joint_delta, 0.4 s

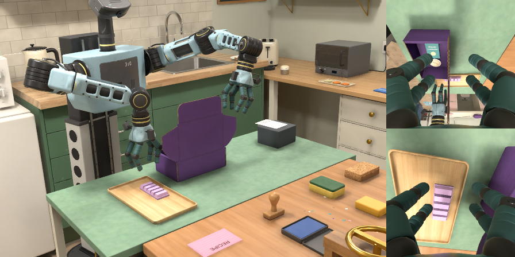R joints 115 49 -124 109 -79 71 145, 455 -213 88, 0 1 -100, 3 100 1, 59, tips 19 -37 131, 19 38 131, -19 38 131, -19 -37 131. L joints 113 21 -117 53 -42 84 12, 589 121 221, -8 -33 -94, 97 -23 0, 50, tips 19 33 131, 19 -33 131, -19 -33 131, -19 33 131. Torso joints 646. Base. Camera 1486 -1147 653, -62 72 -31, 76 65 -4

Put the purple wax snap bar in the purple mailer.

R494520483463495498549501t500500500i500501500m500501500r500499500 L500500500501500500500501t500500500i500501500m500501500r500500500 B500500500
